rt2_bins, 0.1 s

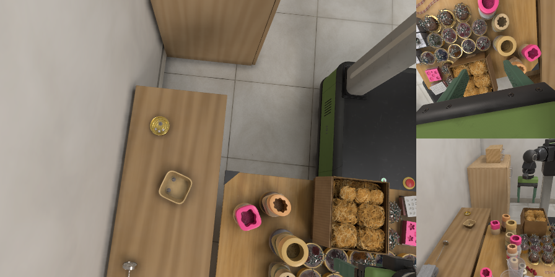R 439 -405 309, 2 -2 -100, -2 -100 2, 77. Camera 314 -737 964, -17 -1 -99, -11 99 1

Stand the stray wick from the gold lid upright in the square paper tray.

0 128 110 130 120 121 117 169
